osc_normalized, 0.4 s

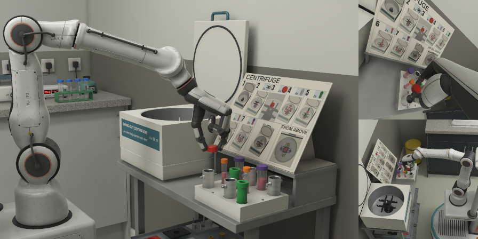R 545 -189 174, 0 -1 -100, 88 -48 1, 13, tips 22 42 176, 22 90 178, 10 63 90, -14 59 80, -31 59 73. Base. Camera -341 -1316 531, 55 81 -19, 83 -56 0

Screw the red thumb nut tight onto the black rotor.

[0.176, 0.511, 0.207, 0.002, 0.006, 0.339, 1.00, 0.000, 0.000, 0.000, 0.000, 0.000, 0.000, 0.000, 0.009, -0.001, 0.000, 0.000, 0.000, 0.000, 0.000, 0.000, 0.000, 0.000, 0.000]
